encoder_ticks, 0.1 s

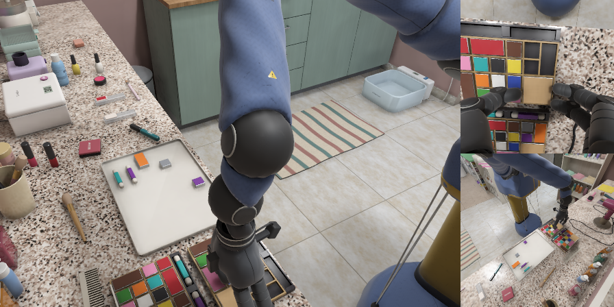R joints -51 141 38 113 -56 18 79, 712 -313 29, -1 0 -100, 24 97 0, 51, tips 0 -39 163, 15 35 162, -15 35 161. Torso joints 537. Base. Camera 967 -55 667, -53 -56 -64, -73 68 0
1468,3651,2476,3331,1407,2253,2949,51,0,-39,163,15,35,162,-15,35,161,537,0,0,2048

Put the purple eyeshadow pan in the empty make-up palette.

1496,3631,2464,3343,1395,2263,2934,43,0,-34,160,15,33,162,-15,34,161,537,0,0,2048
